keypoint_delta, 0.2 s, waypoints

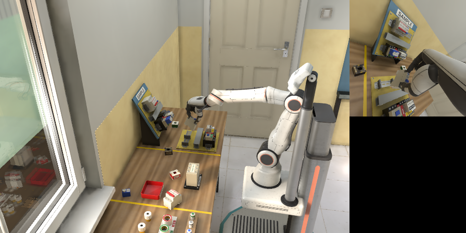R 83 1011 1774, -10 96 26, -63 -26 73, 22, tips 21 37 176, 22 97 178, 9 64 89, -15 61 80, -31 60 72. Camera 1215, -2 49 87, 100 3 0

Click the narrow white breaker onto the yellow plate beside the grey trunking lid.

R463535517524486544529500504t503523494i503477494m500500500r500499501l501500500
